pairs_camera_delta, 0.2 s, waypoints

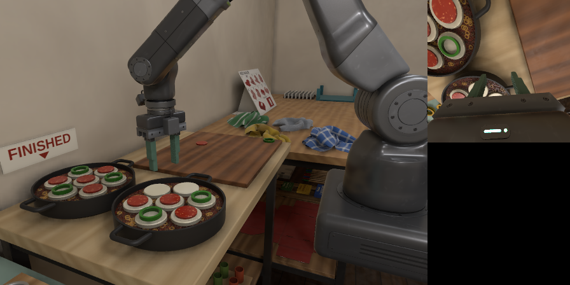R -120 47 707, 1 96 28, 68 -22 70, 55. Base. Camera 320, -1 -96 -29

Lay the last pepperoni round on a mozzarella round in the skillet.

position x=+12 y=-14 z=+48 rotation rx=+0.0 ry=+0.1 rz=+0.1 | base forward=+0 left=+0 turn_left=+0.0
